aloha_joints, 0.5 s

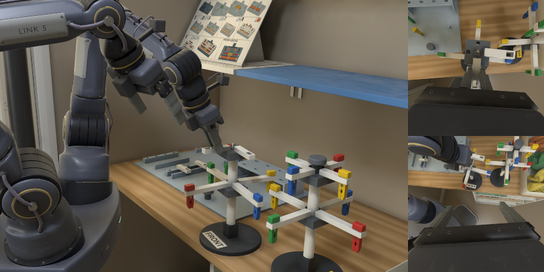R joints -26 -22 2 114 -5 66 -22, 307 -135 405, 38 41 -83, 73 -68 0, 110. L joints -67 24 -35 107 -30 55 76, 428 65 271, 38 19 -91, 46 -89 1, 17. Torso joints 583. Base. Camera 405 -973 597, -1 96 -28, 100 1 2
[-1.178, 0.418, -0.612, 1.864, -0.527, 0.963, 1.332, 0.16, -0.454, -0.388, 0.030, 1.983, -0.088, 1.158, -0.384, 1.00, 0.583, 0.000, 0.000, 0.000]

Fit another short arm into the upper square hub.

[-1.172, 0.417, -0.610, 1.865, -0.521, 0.959, 1.326, 0.27, -0.454, -0.388, 0.030, 1.983, -0.088, 1.159, -0.383, 1.00, 0.583, 0.000, 0.000, 0.000]
